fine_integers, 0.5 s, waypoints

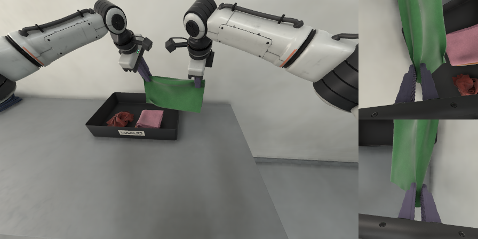R 645 -26 273, 51 -8 -85, 84 -14 52, 11. L 685 208 273, 52 -9 -85, -84 15 -52, 12. Base. Head 6 43. Camera 153 8 512, 73 7 -68, 10 -100 0
64497,-2590,27254,20479,17359,4907,1085,68457,20787,27275,-17554,20849,-5887,1176,0,0,0,988,7500

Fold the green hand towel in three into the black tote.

64446,-2426,27297,20465,17351,4915,667,68417,20946,27279,-17554,20842,-5890,616,-71,2,1532,1007,7491
